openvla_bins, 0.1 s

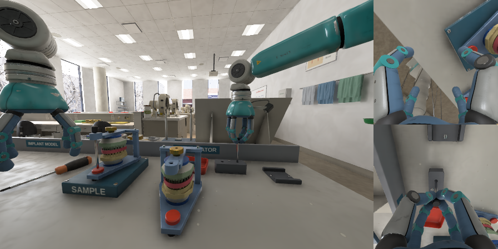R 173 50 416, -1 99 11, -78 6 -63, 8, tips 0 -8 122, 9 0 123, 0 13 123, -12 0 123. L -281 53 244, 1 99 11, -10 -11 99, 96, tips 0 55 123, 54 0 123, 0 -54 123, -55 0 123. Base. Camera 207, 0 -99 -11

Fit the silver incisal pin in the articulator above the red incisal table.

128 123 127 128 128 128 0 128 128 128 128 128 128 128 128 128 128 128 128 128 128 128 128 128 128 194 128 128 128 128 128 128 128 128 128 128 128 128 128 128 128
